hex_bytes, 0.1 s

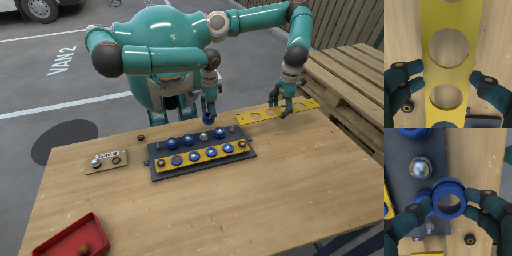R 40 543 629, 0 100 0, -23 0 97, 34, tips 0 -26 145, 12 26 147, -12 25 146. L 324 556 654, 0 100 2, 24 2 -97, 52, tips 0 34 145, 12 -35 146, -12 -35 146. Base. Camera 1493, -4 70 71, 100 5 0

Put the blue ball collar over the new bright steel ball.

87775581E800800800D8F8007F280D80080D803800800800800800800800800800B5C800800800800800800800800800800800800
